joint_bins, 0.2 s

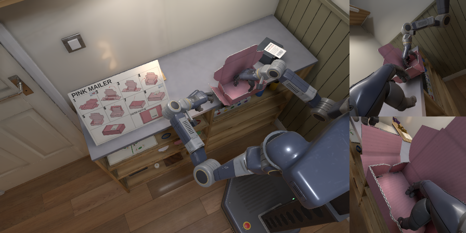R joints 13 29 -39 88 20 -73 -2, 534 -37 857, 1 0 -100, 85 52 1, 62, tips 15 8 124, 24 85 125, 6 84 125, -10 41 64, -22 40 58. L joints 56 44 -52 72 96 -90 -78, 493 220 919, 8 -41 -91, -19 89 -42, 45, tips 15 -19 124, 23 -78 125, 6 -79 125, -10 -40 65, -21 -39 58. Torso joints 591. Base. Camera -21 584 1961, 44 -17 -88, -43 -90 -4

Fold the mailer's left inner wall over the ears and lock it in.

128 128 128 128 128 128 128 167 128 128 128 128 128 128 128 128 128 128 128 129 128 128 128 110 136 135 98 144 120 106 102 128 118 127 128 132 128 128 131 128 128 128 127 128 128 128 128 128 128 128
